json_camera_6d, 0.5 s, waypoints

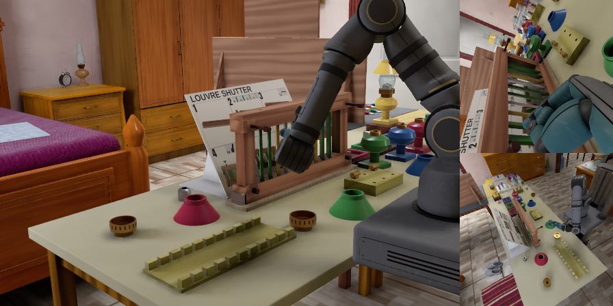R 130 -49 1244, -44 -41 80, 74 34 58, 0, tips 18 37 68, 15 39 104, 5 36 62. Base. Camera 479, -3 -97 -25
{"arm": {"position": [0.130, -0.049, 1.244], "rotation": [0.505, -0.848, -0.158, 0.745, 0.336, 0.577], "gripper": 0.000, "thumb": [0.018, 0.037, 0.068], "index": [0.015, 0.039, 0.104], "middle": [0.005, 0.036, 0.062]}, "base": [0.000, 0.000, 0.000]}

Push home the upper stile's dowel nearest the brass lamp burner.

{"arm": {"position": [0.107, -0.052, 1.265], "rotation": [0.466, -0.874, -0.142, 0.785, 0.334, 0.522], "gripper": 0.000, "thumb": [0.018, 0.037, 0.067], "index": [0.014, 0.041, 0.105], "middle": [0.005, 0.036, 0.063]}, "base": [0.000, 0.000, 0.001]}
